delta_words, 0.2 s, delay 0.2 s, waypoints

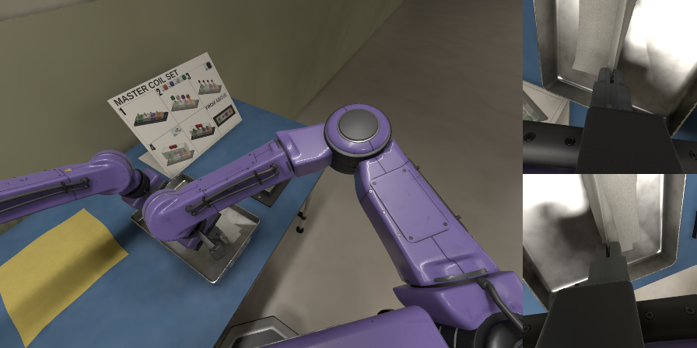R -124 532 245, 18 94 27, 51 -33 79, 2. L -274 532 342, 18 94 27, -52 33 -79, 2. Base. Head -12 50. Camera 601, 0 77 64, 100 0 0

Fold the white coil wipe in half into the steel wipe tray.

R left 13 down 24 near 21 tipaway 1 tipright 1 open 1 L left 14 down 25 near 22 tipaway 1 tipright 1 B501500499
